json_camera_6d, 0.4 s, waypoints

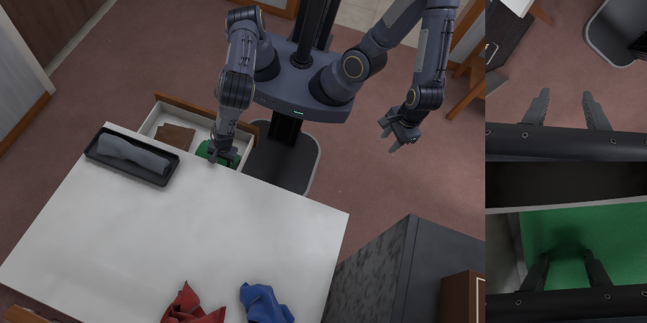R -85 11 1426, -8 56 83, -93 -34 14, 47. L 465 -62 1098, -4 47 88, -24 -86 45, 45. Base. Camera 1940, 5 -47 -88
{"right": {"position": [-0.085, 0.011, 1.426], "rotation": [-0.358, 0.758, -0.545, -0.930, -0.341, 0.137], "gripper": 0.047}, "left": {"position": [0.465, -0.062, 1.098], "rotation": [-0.971, 0.187, -0.149, -0.236, -0.860, 0.452], "gripper": 0.045}, "base": [0.000, 0.000, 0.000]}

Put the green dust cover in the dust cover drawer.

{"right": {"position": [-0.086, 0.006, 1.430], "rotation": [-0.353, 0.759, -0.546, -0.932, -0.336, 0.136], "gripper": 0.048}, "left": {"position": [0.465, -0.062, 1.097], "rotation": [-0.971, 0.188, -0.149, -0.236, -0.861, 0.452], "gripper": 0.045}, "base": [0.000, 0.000, 0.000]}
